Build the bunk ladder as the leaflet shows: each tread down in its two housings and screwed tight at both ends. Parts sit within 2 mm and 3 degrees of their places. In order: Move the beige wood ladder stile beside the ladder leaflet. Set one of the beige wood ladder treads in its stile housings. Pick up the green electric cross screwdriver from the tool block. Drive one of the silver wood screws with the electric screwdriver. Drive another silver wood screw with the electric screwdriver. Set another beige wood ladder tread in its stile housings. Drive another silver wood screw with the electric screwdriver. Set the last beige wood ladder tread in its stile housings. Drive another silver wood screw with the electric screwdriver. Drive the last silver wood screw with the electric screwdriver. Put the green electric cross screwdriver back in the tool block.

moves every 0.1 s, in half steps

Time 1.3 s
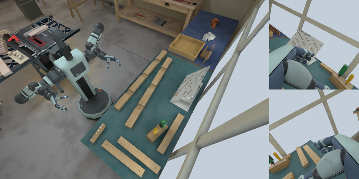C557 R371711362596526510510503401081t513490603i518589604m503590605r489590602e265728381 L456696436535529411407500464080t513510603i518411604m503411605r489410602e418670529

R501498504 L501500504
R501494504 L501496504
R499484504e500486500 L499484504e500486498
R498470502e500472500 L498470502e500470498
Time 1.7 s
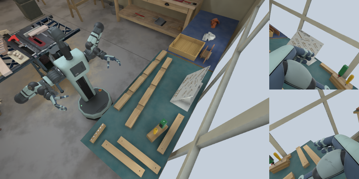C557 R371709362596526510510504401081t513490603i518589604m503590605r489590602e265727381 L456694436535529411407500464080t513510603i518411604m503411605r489410602e418669529

R498456502e500460500 L499458504e500460498
R499448504e502452500 L499450504e500458500
R501444504e504448497 L501444504e498456502
R501456504e502456500 L501454504e500458500
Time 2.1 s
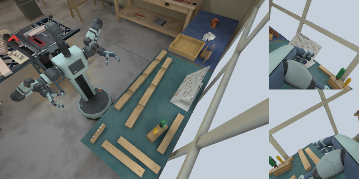C557 R371699362596526510510503401081t513490603i518589604m503590605r489590602e265718381 L456683437535529411407500464080t513510603i518411604m503411605r489410602e418660529

R500458502e500458500 L501458504e502458498
R500456502e500456500 L500458502e502456498
R501454504e500454500 L498454502e500456498
R499454504e500456500 L499456504e500456498
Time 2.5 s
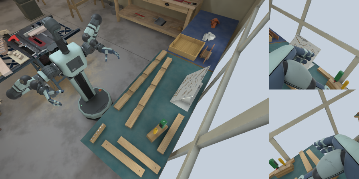C557 R371689361596526510510503401081t513490603i518589604m503590605r489590602e265708381 L456674436535529411407500464080t513510603i518411604m503411605r489410602e418651529

R499456504e500458500 L499456504e502458500
R499458504e500458500 L501458504e502458498
R501456504e500458500 L501458504e502458498
R501458504e500458500 L501460504e502458498
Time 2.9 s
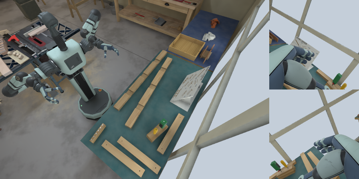C557 R371681362596526510510503401081t513490603i518589604m503590605r489590602e265699381 L456665436535529411407500464080t513510603i518411604m503411605r489410602e418642529

R501466504e498464500 L499466504e503458495
R499480504e498478500 L499480504e503470495
hold
hold
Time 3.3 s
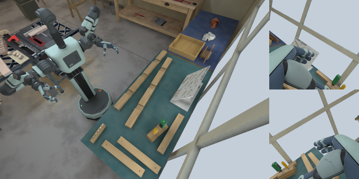C557 R371677362596526510510504401081t513490603i518589604m503590605r489590602e265694381 L456662437535529411407500464080t513510603i518411604m503411605r489410602e418635529

L500498502
hold
hold
R509496505493492507500t500503501i500497501m500497500r500497500
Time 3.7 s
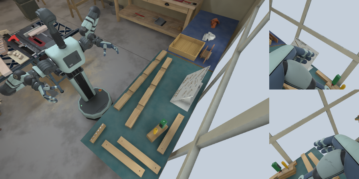C557 R371677362596527511510503401081t513490603i518589604m503590605r489590602e265694381 L456662436535529411407500464080t513510603i518411604m503411605r489410602e418636529

R517494508488482516500t500505501m500498500
R522494509487478520500t500516504i500491503m500495501
R522496511489478520500t500502500i500499500m500499500r500499500
R522496511487480520500t500497499m500499500
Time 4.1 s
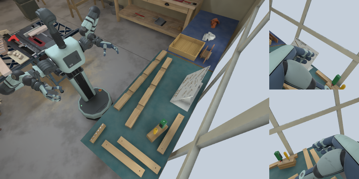C557 R375677363588541522525497403074t512497605i518583606m503586606r490587602e267690380 L456662436535529411407500464080t513510603i518411604m503411605r489410602e418636529

R522496509487480520500
R522496509486480518500e527470490
R522496511486478518500
R522496511487478520500
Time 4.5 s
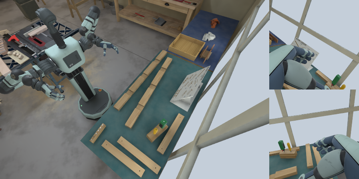C557 R380677365578556530541492409080t513493604i518586605m503586606r490587602e272683378 L456662436535529411407500464080t513510603i518411604m503411605r489410602e418635529

R520494509488480518500
R513496508494488511500
hold
hold
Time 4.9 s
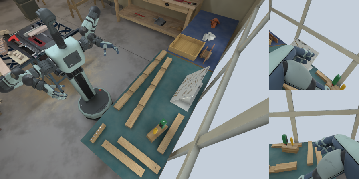C557 R382677366571562533548492413080t513493604i518586605m503586606r490587602e275679377 L456662436535529411407500464080t513510603i518411604m503411605r489410602e418635529

hold
hold
hold
R501496506
R499496506
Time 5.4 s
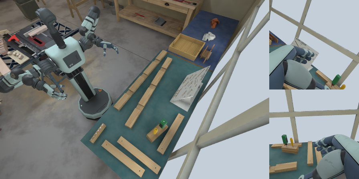C557 R382677366571562533548492413080t513493604i518586605m503586606r490587602e275678377 L456662436535529411407500464080t513510603i518411604m503411605r489410602e418635529

hold
hold
hold
hold
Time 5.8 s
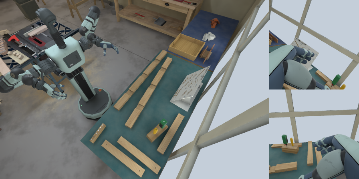C557 R382677366571562533548491413080t513493604i518586605m503586606r490587602e275678377 L456662436535529411407500464080t513510603i518411604m503411605r489410602e418635529

B502504500
B506510501
B511517503
B515524504
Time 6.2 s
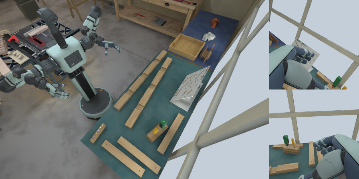C557 R387677368571562533548491413080t513493604i518586605m503586606r490587602e280678378 L461661438535529411407501463080t513510603i518411604m503411605r489410602e423636530

B519532504
B524538505
B527543506
B530548506
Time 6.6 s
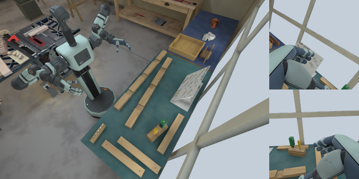C557 R409677374570562534550492414080t513493604i518586605m503586606r490587602e299678382 L482662446536529412408500462080t513510603i518411604m503411605r489410602e440636537

B532553507
B534557508
B536559508
B537561508
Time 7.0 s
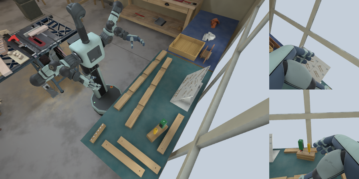C557 R438677384570562536551491415080t513493604i518586605m503586606r490587602e328678390 L510662458538529412408500460080t513510603i518411604m503411605r489410602e465636547

B538562508
B538563509
B538562508
B537560508
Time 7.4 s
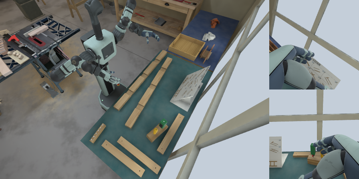C557 R470677396569562537553492416080t513493604i518586605m503586606r490587602e359678399 L540662471540529413409500458080t513510603i518411604m503411605r489410602e492635559

B535556508
B532553507
B530549506
B527545506
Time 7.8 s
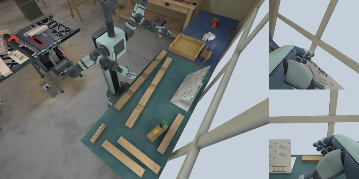C557 R497677406568562539555491417080t513493604i518586605m503586606r490587602e387679407 L565662483542529414410500456080t513510603i518411604m503411605r489410602e516635570

B523538506
B519532505
B516525503
B511518502
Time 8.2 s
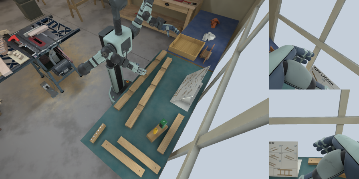C557 R513677413567562540556491418080t513493604i518586605m503586606r490587602e403679412 L580662490543529415411500455080t513510603i518411604m503411605r489410602e531635577

B507511501
hold
hold
hold
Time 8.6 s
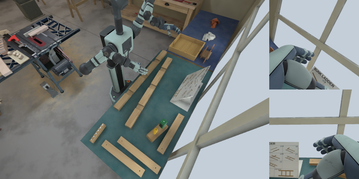C557 R514677413568562540556491418080t513493604i518586605m503586606r490587602e407679413 L581662491543529415411500455080t513510603i518411604m503411605r489410602e534635579

hold
hold
hold
hold
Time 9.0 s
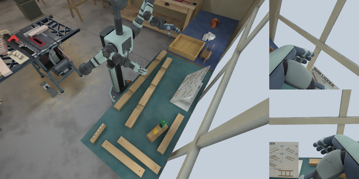C557 R514677413568562540556492418080t513493604i518586605m503586606r490587602e407678413 L581662490543529415411500455080t513510603i518411604m503411605r489410602e534635578

hold
hold
hold
R513498506493490509500 L492498497510512499500t500499500i500501500m500501500r500501500
